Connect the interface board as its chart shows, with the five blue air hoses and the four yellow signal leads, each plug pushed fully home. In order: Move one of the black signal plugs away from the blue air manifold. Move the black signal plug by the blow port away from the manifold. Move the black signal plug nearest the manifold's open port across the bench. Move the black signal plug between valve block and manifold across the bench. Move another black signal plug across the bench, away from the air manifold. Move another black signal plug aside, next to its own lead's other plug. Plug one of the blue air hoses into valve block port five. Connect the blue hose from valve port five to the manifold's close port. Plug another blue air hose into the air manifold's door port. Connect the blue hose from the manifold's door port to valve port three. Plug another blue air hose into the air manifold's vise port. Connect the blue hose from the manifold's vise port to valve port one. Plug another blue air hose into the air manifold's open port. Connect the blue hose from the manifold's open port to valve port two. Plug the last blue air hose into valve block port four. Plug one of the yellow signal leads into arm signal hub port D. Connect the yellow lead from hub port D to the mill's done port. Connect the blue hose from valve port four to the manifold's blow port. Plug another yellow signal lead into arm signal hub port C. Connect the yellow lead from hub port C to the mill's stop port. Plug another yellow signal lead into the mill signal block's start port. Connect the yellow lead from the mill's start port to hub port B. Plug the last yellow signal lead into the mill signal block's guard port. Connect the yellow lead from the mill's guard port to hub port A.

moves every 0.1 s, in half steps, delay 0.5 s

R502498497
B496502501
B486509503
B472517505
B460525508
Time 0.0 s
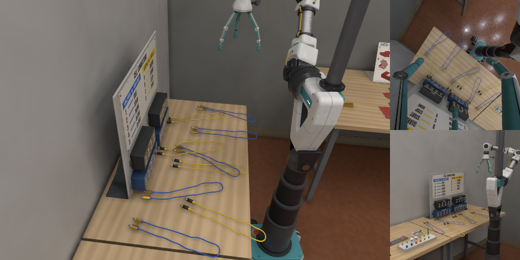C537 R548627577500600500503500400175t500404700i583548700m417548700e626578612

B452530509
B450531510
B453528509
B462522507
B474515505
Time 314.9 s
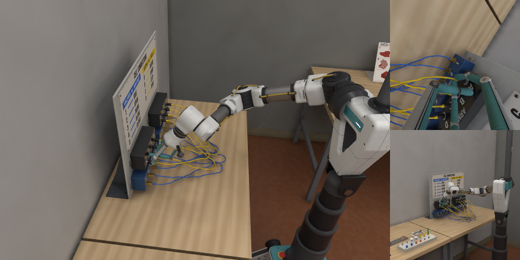C537 R462723483451587508414450513024t500541669i506502698m492503698e558677544

hold
hold
R496496502i494507500m511506499
R504498501i489511499m518510498e505498511
R513500499498500496500i486514498m523509497e501496508
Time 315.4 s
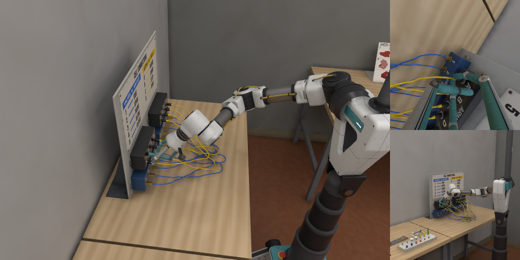C537 R460723483441580509421441513024t500541669i505496697m492497697e560680546

R518502498498500489500i483512497m525507496e497490505
R514500498498500489500i478509494m528506493
Ri472505490m531502488
hold
hold
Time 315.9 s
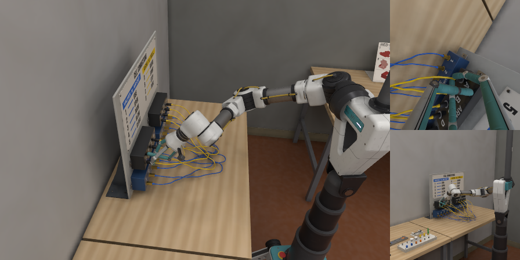C537 R459722483440579509422439512025t500541669i506496697m492496697e560680546

hold
Ri505503500m493504500
Ri508505500m487507500
Ri512506500m487508499
Ri509504501m491505500
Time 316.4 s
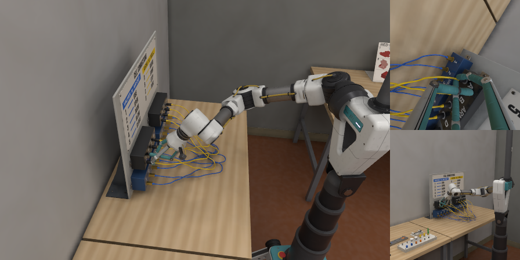C537 R461723484444583508418444513027t500541669i508506700m494506700e560679547

Ri500499500m501498500
Ri495496500m505495500
Rm505495500
Rm503497500
hold
hold
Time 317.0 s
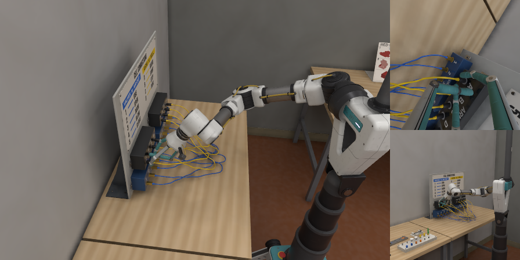C537 R461723483444583508418444513044t500541669i518512700m481514699e559678546

R517476500t500468523i497498500m503498500
R534456504t500445529i502501500m498501500
R560442522t500451523i507504500m493504500
R578442545501498498500t500462508i513507500m487507500
R594448568t500476502i514508500m486508500
R599454581501496498500e562478604
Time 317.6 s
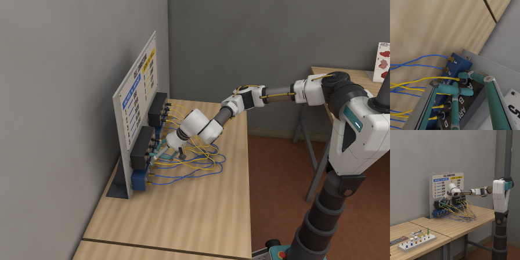C537 R461723483444583508418444513035t500541669i513508700m487508700e560678547

R603456586
R602458588501496498500
R595462581
R585466571501496498500
R570472556
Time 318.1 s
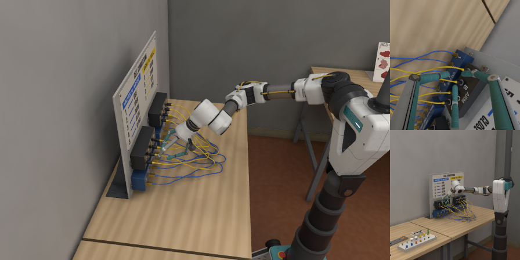C537 R472714489444583508418444512043t500473700i524514700m476514700e564677556

R554478542
R533484526
hold
hold
hold
